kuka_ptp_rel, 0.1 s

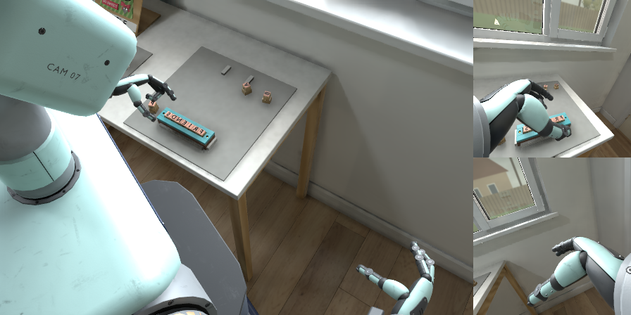R joints -10 55 -15 124 60 -17 63, 388 -210 164, 24 87 -43, 97 -24 6, 81, tips 13 -10 103, 18 89 104, 3 90 105. L joints -61 66 12 134 -21 1 133, 231 334 151, 30 -71 -64, -92 -39 0, 39, tips 12 -3 104, 12 -74 105, 5 -36 62. Torso joints 288. Base. Camera 85 -278 832, 26 49 -84, 84 -55 -6

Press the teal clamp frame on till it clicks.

END
